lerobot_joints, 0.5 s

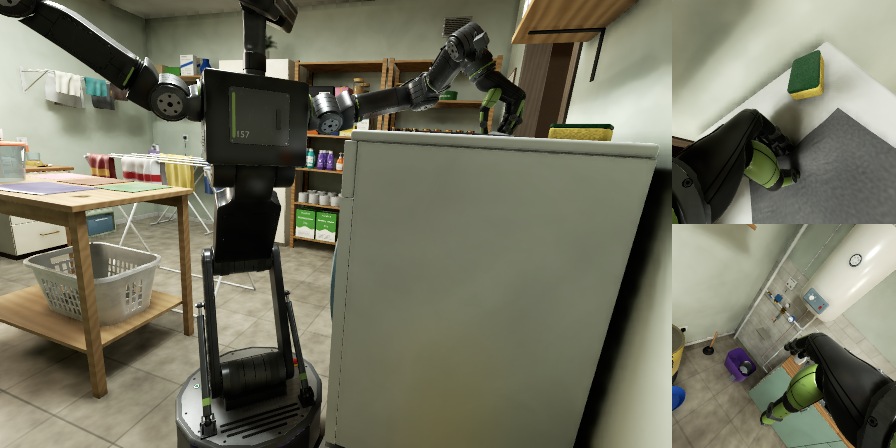R joints 157 60 -88 104 91 -115 55, 334 -330 1435, 23 -7 -97, 91 -33 25, 96, tips 15 -12 123, 21 106 124, 4 106 125, -13 107 122, -28 104 102. L joints 135 69 -117 97 71 -93 73, 480 475 1187, 1 -1 -100, -61 -79 0, 25, tips 15 -13 124, 21 -52 126, 4 -54 127, -12 -53 122, -28 -55 110. Torso joints 469. Camera 1027 -208 1135, -87 43 -24, 43 90 6
{"right_j1.pos": 156.5, "right_j2.pos": 60.1, "right_j3.pos": -87.5, "right_j4.pos": 104.0, "right_j5.pos": 91.3, "right_j6.pos": -114.8, "right_j7.pos": 55.1, "right_grip.pos": 100, "right_thumb_x.pos": 15.0, "right_thumb_y.pos": -12.0, "right_thumb_z.pos": 123.1, "right_index_x.pos": 21.1, "right_index_y.pos": 105.6, "right_index_z.pos": 124.2, "right_middle_x.pos": 4.0, "right_middle_y.pos": 106.3, "right_middle_z.pos": 125.3, "right_ring_x.pos": -12.5, "right_ring_y.pos": 106.7, "right_ring_z.pos": 121.6, "right_little_x.pos": -28.1, "right_little_y.pos": 104.4, "right_little_z.pos": 102.2, "left_j1.pos": 134.7, "left_j2.pos": 69.3, "left_j3.pos": -117.3, "left_j4.pos": 97.0, "left_j5.pos": 70.6, "left_j6.pos": -93.0, "left_j7.pos": 72.9, "left_grip.pos": 26, "left_thumb_x.pos": 14.7, "left_thumb_y.pos": -13.3, "left_thumb_z.pos": 124.3, "left_index_x.pos": 20.9, "left_index_y.pos": -51.9, "left_index_z.pos": 125.8, "left_middle_x.pos": 3.8, "left_middle_y.pos": -54.4, "left_middle_z.pos": 126.5, "left_ring_x.pos": -12.4, "left_ring_y.pos": -53.1, "left_ring_z.pos": 121.9, "left_little_x.pos": -27.9, "left_little_y.pos": -55.2, "left_little_z.pos": 109.6, "t1.pos": 468.6}

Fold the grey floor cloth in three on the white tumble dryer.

{"right_j1.pos": 156.5, "right_j2.pos": 60.0, "right_j3.pos": -87.5, "right_j4.pos": 104.0, "right_j5.pos": 91.3, "right_j6.pos": -114.7, "right_j7.pos": 55.1, "right_grip.pos": 100, "right_thumb_x.pos": 14.9, "right_thumb_y.pos": -12.0, "right_thumb_z.pos": 123.1, "right_index_x.pos": 21.1, "right_index_y.pos": 105.6, "right_index_z.pos": 124.3, "right_middle_x.pos": 3.9, "right_middle_y.pos": 106.3, "right_middle_z.pos": 125.3, "right_ring_x.pos": -12.6, "right_ring_y.pos": 106.7, "right_ring_z.pos": 121.6, "right_little_x.pos": -28.2, "right_little_y.pos": 104.3, "right_little_z.pos": 102.2, "left_j1.pos": 134.5, "left_j2.pos": 69.5, "left_j3.pos": -117.6, "left_j4.pos": 97.3, "left_j5.pos": 70.3, "left_j6.pos": -92.8, "left_j7.pos": 73.2, "left_grip.pos": 2, "left_thumb_x.pos": 15.8, "left_thumb_y.pos": -26.2, "left_thumb_z.pos": 123.4, "left_index_x.pos": 21.0, "left_index_y.pos": -46.2, "left_index_z.pos": 123.9, "left_middle_x.pos": 4.5, "left_middle_y.pos": -48.4, "left_middle_z.pos": 124.8, "left_ring_x.pos": -12.4, "left_ring_y.pos": -47.2, "left_ring_z.pos": 121.9, "left_little_x.pos": -27.9, "left_little_y.pos": -49.2, "left_little_z.pos": 109.6, "t1.pos": 468.5}
